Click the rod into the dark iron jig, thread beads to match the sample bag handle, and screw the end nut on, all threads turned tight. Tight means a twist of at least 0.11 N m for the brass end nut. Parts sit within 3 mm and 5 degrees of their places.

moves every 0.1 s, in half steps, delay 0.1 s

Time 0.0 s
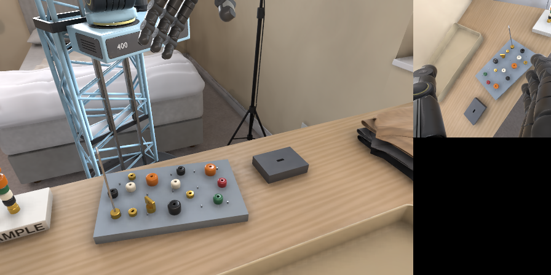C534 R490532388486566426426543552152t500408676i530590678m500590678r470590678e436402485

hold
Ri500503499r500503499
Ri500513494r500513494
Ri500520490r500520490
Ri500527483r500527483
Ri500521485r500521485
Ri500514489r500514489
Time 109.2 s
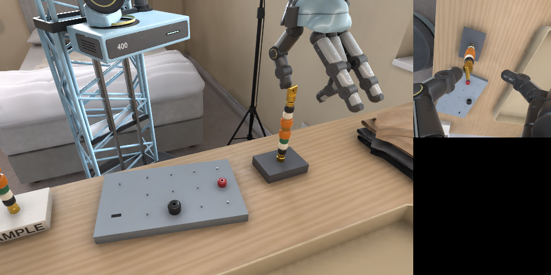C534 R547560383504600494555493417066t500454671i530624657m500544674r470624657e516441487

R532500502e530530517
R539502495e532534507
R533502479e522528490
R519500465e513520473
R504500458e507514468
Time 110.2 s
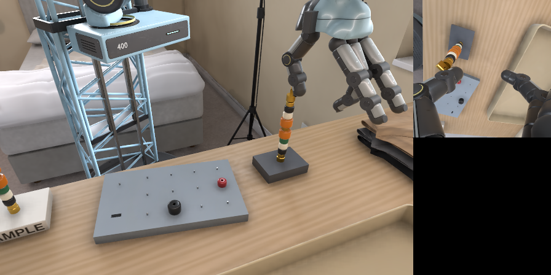C534 R549560373504600494555493417064t500456671i530624657m500544674r470624657e521447482

R476500531t500498500
R493500538
R509500541
R526500530t500497501
R538500518
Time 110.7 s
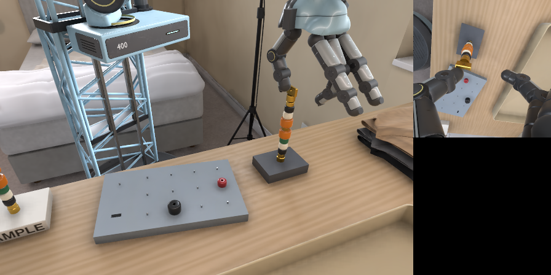C534 R546560382504600494556493417065t500455671i530624657m500544674r470624657e519444489

R542502498
R537502483
R524500469
R508500460t500501499
R490500461t500502499e499504467
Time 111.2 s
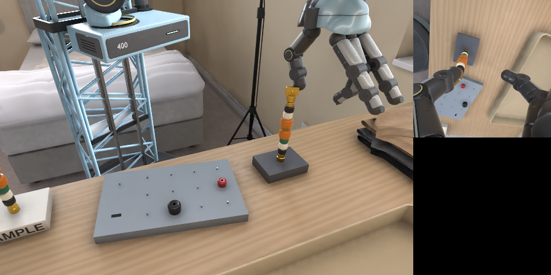C534 R555560379504600494556493417068t500452672i530624657m500544674r470624657e523449485

R475500466
R465498481
R460500498t500501500
R464500518
R472500530
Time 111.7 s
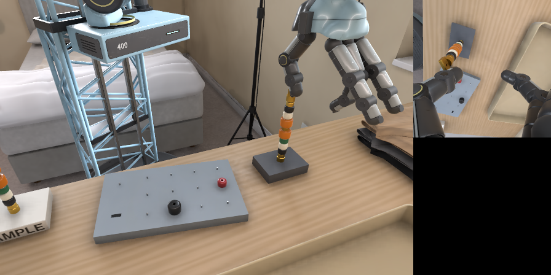C534 R548560374504600494555493417064t500456671i530624657m500544674r470624657e520447482

R488500538t500498500
R505500541
R523500533
R536500522t500497501e506504516
R542502502e511512500
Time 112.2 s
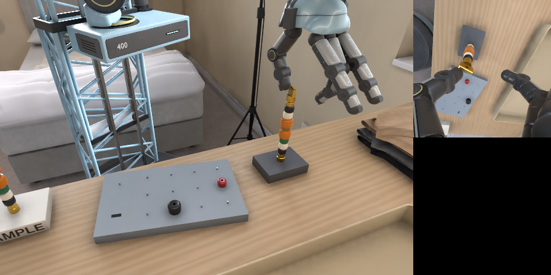C534 R548560383504600494556493417066t500454671i530624657m500544674r470624657e519445489

R538502488
R528502470t500501500
R512500460
R493500460t500503500
R478500465
